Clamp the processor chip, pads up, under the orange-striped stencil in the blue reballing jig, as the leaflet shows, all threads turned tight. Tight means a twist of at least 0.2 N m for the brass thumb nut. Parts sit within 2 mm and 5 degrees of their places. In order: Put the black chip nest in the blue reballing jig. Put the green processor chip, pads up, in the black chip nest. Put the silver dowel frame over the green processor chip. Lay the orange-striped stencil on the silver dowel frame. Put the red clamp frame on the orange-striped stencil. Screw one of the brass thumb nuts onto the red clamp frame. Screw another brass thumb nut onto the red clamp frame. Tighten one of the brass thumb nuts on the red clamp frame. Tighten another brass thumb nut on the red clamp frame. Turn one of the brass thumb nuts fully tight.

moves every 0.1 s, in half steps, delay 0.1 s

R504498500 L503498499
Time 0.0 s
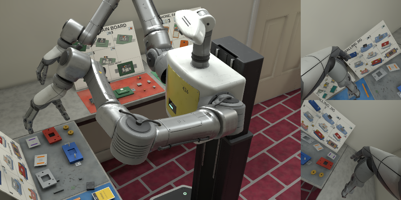C535 R398715592500600500411500454104t509490633i525612635m507613635r489613631e484621649 L418690485500600500589500546104t509510633i525388635m506387635r489387631e493655424

Li499500500m500502500
Li497500500m499521498r499511501
R503498499 Li494500500m498547484r499545493
Li493500500m500558458r500563468
Lm501541454r501553444
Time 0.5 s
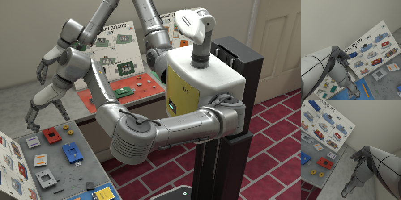C535 R398715592500600500411500454104t509490633i525612635m507613635r489613631e484621649 L418690484500600500589500546088t509510633i520388635m505424626r487418629e493655424

Lm502517467r502524450
Lm501504487r501505473
Lm500501493r500500492
Lm500500495r500500497
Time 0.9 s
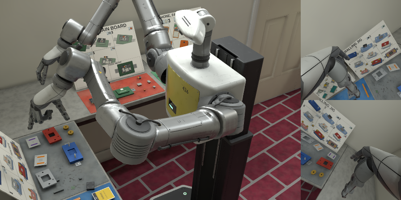C535 R398715592500600500411500454104t509490633i525612635m507613635r489613631e484621649 L418690485500600500589500546073t509510633i517389635m507453584r489457573e493655424

B498499496
B492497486
B485495472
B477493458
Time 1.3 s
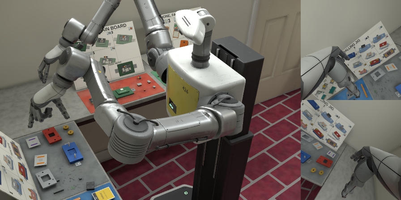C535 R402715600501600500410501457104t509490633i525612635m507613635r489613631e490621654 L417691491501600500590499543073t509510633i517389635m507453580r489457571e490655429

B470491446
B464489436
B460488428
B457488423
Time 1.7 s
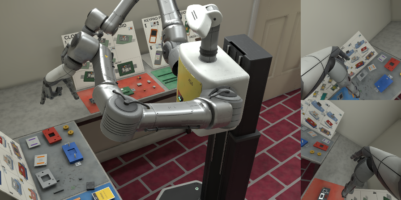C535 R422715632500600500404500471104t509490633i525612635m507613635r489613631e512621669 L421690523500600500596500529073t509510633i517389635m507453580r489457571e484655445

B457488422
B457488423
B460488428
B464489434
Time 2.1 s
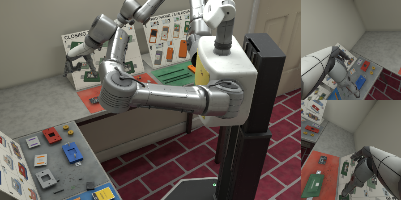C535 R458715672500600500400500493104t509490633i525612635m507613635r489613631e554621688 L434690565500600500600500507073t509510633i517389635m507453580r489457571e479655476

B470490444
B476492455
B483495470
B491498485
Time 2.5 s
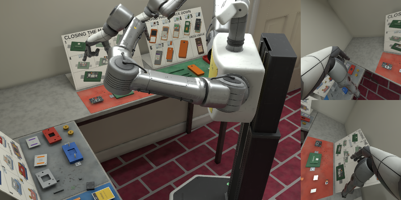C535 R488715694500600499400500508104t509490633i525612635m507613635r489613631e588621697 L448690593500600499600500492073t509510633i517389635m507453580r489457571e479655500

hold
hold
hold
hold
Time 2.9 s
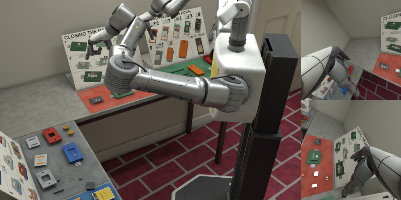C535 R491715695500600500400500509104t509490633i525612635m507613635r489613631e594621698 L449691594501600500600499491073t509510633i517389635m507453580r489457571e479655503

hold
hold
hold
hold
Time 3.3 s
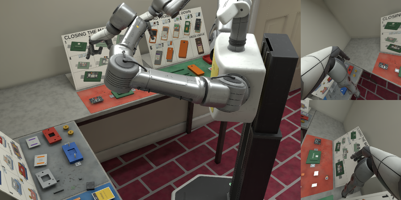C535 R491715696500600500400500509104t509490633i525612635m507613635r489613631e594621698 L450690595500600500600500491073t509510633i517389635m507453580r489457571e479655503

hold
L503498497
L503500495t501496501i500502501
L500508480502500501500t501492501i499506501
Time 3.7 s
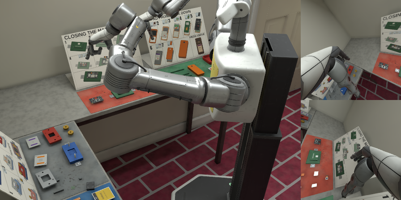C535 R491715696500600500400500509104t509490633i525612635m507613635r489613631e594621698 L450690595500600500600500491073t509510633i517389635m507453580r489457571e479655503

L495520463504498500500t501490500i499509500
L493534439506496501500t502490500i500510500
L490546421508496502500t502490499i500510499
L489554409508494502500t502490496i500510496
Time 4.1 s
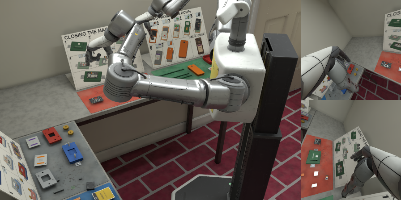C535 R491715696500600500400500509104t509490633i525612635m507613635r489613631e594621698 L448697584499600504600501493052t511496634i516402635m507453580r489457571e480661491

L488556406509494500500t502490493i500510492
L488556406509494500500t502490490i500510490e526544404
L488556406509494500500t502490492i500509492e534542403
L491556405511494501500t502490495e541544406
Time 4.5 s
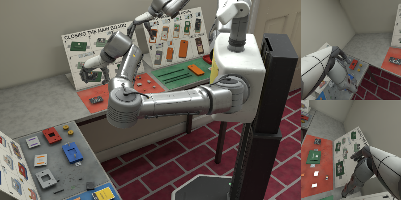C535 R491715696500600500400500509104t509490633i525612635m507613635r489613631e594621698 L445709565499599510600502497031t514482624i516417625m507453580r489457571e485671471

L493558404511494501500i500504498e547546407
L496558403508494502500i501504500e553540410
L496556403508494502500t499504504i501504499
L498558404511494501500t499508503i500500501
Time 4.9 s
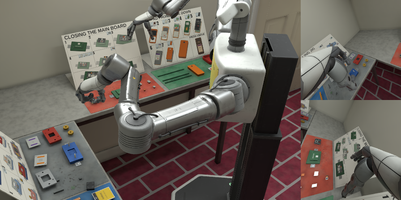C535 R491715696500600500400500509104t509490633i525612635m507613635r489613631e594621698 L443719549497599516600502501023t515476622i517422623m507453580r489457571e493677456

L501558406511494501500t500503499i500501500
L504556405509494500500t501498497
L507556404509494500500t501496498i500501500
L509558405511494501500t501496499
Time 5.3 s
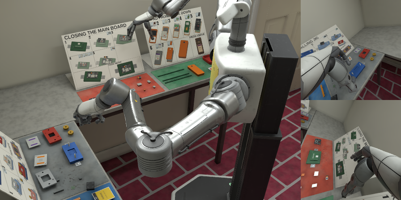C535 R491715695500600500400500509104t509490633i525612635m507613635r489613631e594621698 L443733527497597524600502506025t515479622i517423623m507453580r489457571e511685436

L510558406511494501500t501494499i501506499m500500499e581504443
L511556404511494501500t500501500i500501500m500501500e576496449
L512556407511494501500t500499500i500499500
L514560407510494498500m500500501
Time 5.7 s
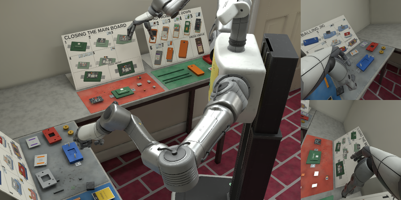C535 R491715695500600500400500509104t509490633i525612635m507613635r489613631e594621698 L445745508495595531599502510022t515477622i517425623m507453580r489457571e527685425

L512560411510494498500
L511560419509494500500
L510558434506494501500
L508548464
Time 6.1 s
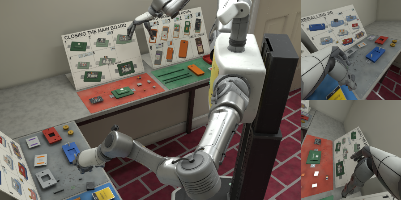C535 R491715695500600500400500509104t509490633i525612635m507613635r489613631e594621698 L446757492495593536599500514021t515475622i517423623m507453581r489457571e538686420

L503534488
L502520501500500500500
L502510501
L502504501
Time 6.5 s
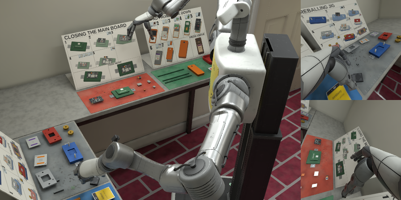C535 R491715695500600500400500509104t509490633i525612635m507613635r489613631e594621698 L447763490495593537599500514021t515475622i517423623m507453581r489457571e539688420

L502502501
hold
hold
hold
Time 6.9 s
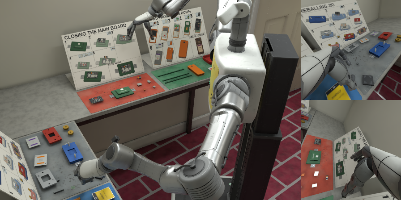C535 R491715695500600500400500509104t509490633i525612635m507613635r489613631e594621698 L447763490495593536599500514021t515475622i517423623m507453581r489457571e539689420

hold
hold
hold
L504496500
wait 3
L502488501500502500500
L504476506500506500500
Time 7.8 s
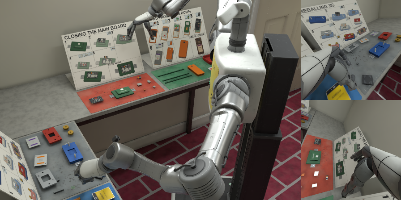C535 R491715695500600500400500509104t509490633i525612635m507613635r489613631e594621698 L447763490495593536599500514021t515475622i517423623m507453581r489457571e539689420

L509476513500514500500
L512484521499524502500
L515492525499530502500
L518494528500532500500
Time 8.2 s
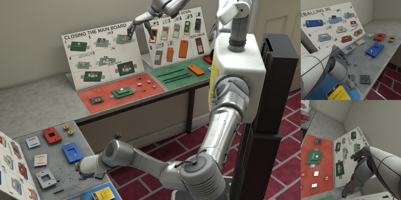C535 R491715695500600500400500509104t509490633i525612635m507613635r489613631e594621698 L448759493498593537600500505021t515475622i517423623m507453581r489457571e539685419

L519498531501532498500
L517500530500534500500e481478507
L516506527502532501500
L514514522503526499500
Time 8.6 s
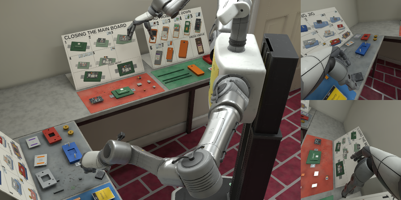C535 R491715695500600500400500509104t509490633i525612635m507613635r489613631e594621698 L452759499507593536598500481021t515475622i517423623m507453581r489457571e536682420

L509524513501516498500
L506526507
L504520502
L503512499
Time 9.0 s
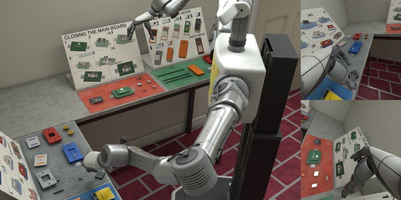C535 R491715695500600500400500509104t509490633i525612635m507613635r489613631e594621698 L454764502512593535595500469021t515475622i517423623m507453581r489457571e533682422

L501506498
hold
L502500501
hold
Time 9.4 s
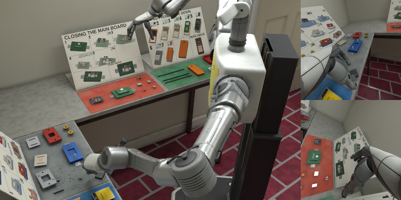C535 R491715695500600500400500509104t509490633i525612635m507613635r489613631e594621698 L454766502512593535595500469021t515475622i517423623m507453581r489457571e533684422

hold
hold
L502510501
L502522501
L502528501
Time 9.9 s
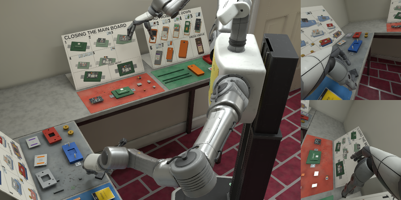C535 R491715695500600500400500509104t509490633i525612635m507613635r489613631e594621698 L454767502512593535595500469021t515475622i517423623m507453581r489457571e533686422

L501528498
L503522499
L503518499
L502512501
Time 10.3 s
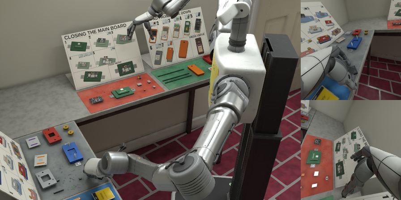C535 R491715695500600500400500509104t509490633i525612635m507613635r489613631e594621698 L454772502512593535595500469021t515475622i517423623m507453581r489457571e532689422

L500508500
hold
hold
L503500499
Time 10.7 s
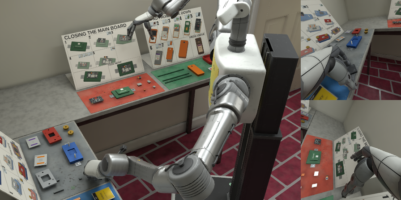C535 R491715695500600500400500509104t509490633i525612635m507613635r489613631e594621698 L454774502512593535595500469021t515475622i517423623m507453581r489457571e532691423

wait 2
L502494501t500501501
L500490500i499500500
L500490500
hold
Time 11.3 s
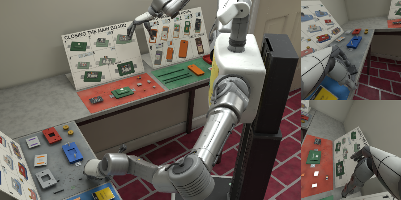C535 R491715695500600500400500509104t509490633i525612635m507613635r489613631e594621698 L454773502512593535595500469022t515476623i517423623m507453581r489457571e532690422

hold
Lt500498499i500502500
Lt501494499i501505500
Lt501495500
Lt501496500i501505500
Lt500496500i500505500
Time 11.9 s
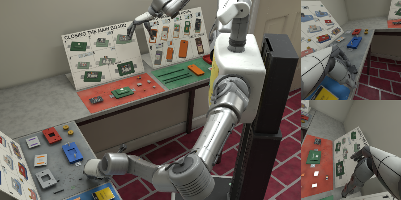C535 R491715695500600500400500509104t509490633i525612635m507613635r489613631e594621698 L454773502512593535595500469015t516471622i518427623m507453581r489457571e532690422

Lt501495500i500505500
Lt500499500i499500500
Lt500498499i500503499m500500499
Lt500496499i501505498m500500497r500500497
L503492499t500496499m500500496
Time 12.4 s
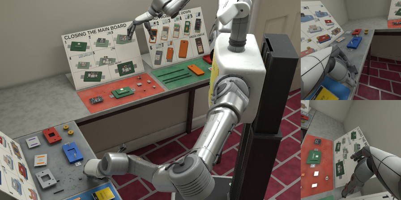C535 R491715695500600500400500509104t509490633i525612635m507613635r489613631e594621698 L454773502512593535595500469012t516470622i518430624m507453579r489457570e532690422

L503484499t500495499r500500497
L502474501t501494498i501505498m500500497r500500497
L502470501t500494498m500500497r500500497
L502472501t500496499i500503499m500500497r500500497
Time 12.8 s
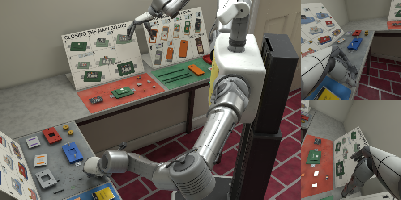C535 R491715695500600500400500509104t509490633i525612635m507613635r489613631e594621698 L454769502512593535595500469012t516470622i518430624m507453575r489457567e533688422

L502476501t500496499m500500497r500499498
L502484501t500496499
Lt500496499
hold
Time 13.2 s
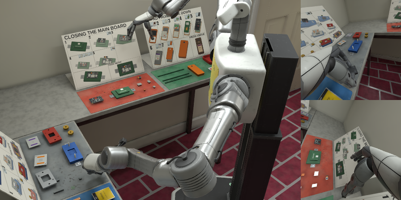C535 R491715695500600500400500509104t509490633i525612635m507613635r489613631e594621698 L454766502512593535595500469012t516470622i518430624m507453572r489456564e533684422

hold
L502480501
L499464502
L486456516499488502500
L471458529497476501500
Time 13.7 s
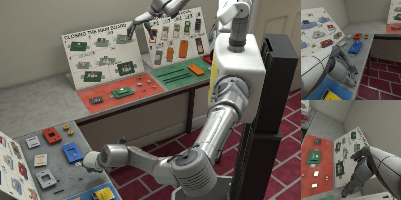C535 R491715695500600500400500509104t509490633i525612635m507613635r489613631e594621698 L453761502511593535595500470012t516470622i518430624m507453572r489456564e533682422

L461468542497468503500t500496499i501504499
L455478545498464504500t500495499i501505498r500499499e457542522
L454486547500462504500t500494499i501506498m500499498
L452486546500464504500t500493498r500499498
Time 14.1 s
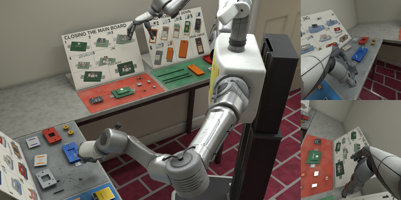C535 R491715695500600500400500509104t509490633i525612635m507613635r489613631e594621698 L446756510503593535599501489012t516469622i518430624m507453572r489455564e528688424

L454490547501464503500t500493498i501507497m500499497r500499498
L454490547501464503500t500492498i501508497r500499498
L454494547503462503500t500492498
L454496547502462505500t500491498i501509497m500500499
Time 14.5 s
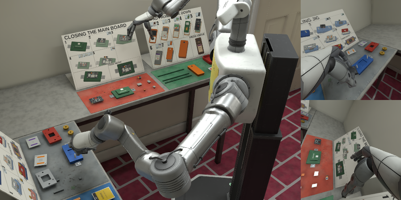C535 R491715695500600500400500509104t509490633i525612635m507613635r489613631e594621697 L435754519493593536599502515012t516469622i518430624m507452569r489454561e517697432

L454502547505464504500t500491497r500500499
L454508547505466504500t500491497
L462526540505470503500t500491497e456546563
L471544530504476502500t500491497e469546554
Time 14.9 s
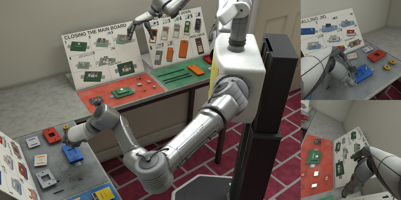C535 R491715695500600500400500509104t509490633i525612635m507613635r489613631e594621697 L424754530480591535591503542012t516469623i518430624m507452568r489454560e503709448

L486548516501486503500t500491497e486540535
L496540505t500491497e498532519
L501526498t500493498i501508497e504518506
L503516499t500495499i501505498e500510504
